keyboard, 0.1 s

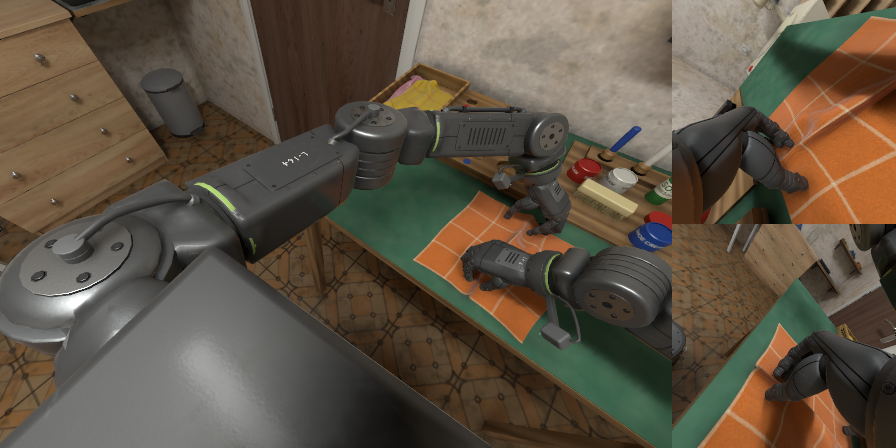R 251 465 183, 4 99 11, -72 -5 69, 17, tips 13 17 107, 17 43 105, 3 48 105, -10 53 102, -23 54 92. L 391 466 296, 4 100 5, -73 0 69, 43, tips 13 -2 105, 18 -53 107, 4 -62 105, -11 -63 102, -23 -64 92. Base. Head 34 57. Camera 1281, 0 84 54, 100 0 0

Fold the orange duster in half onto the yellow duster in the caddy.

R> x15 L> x3
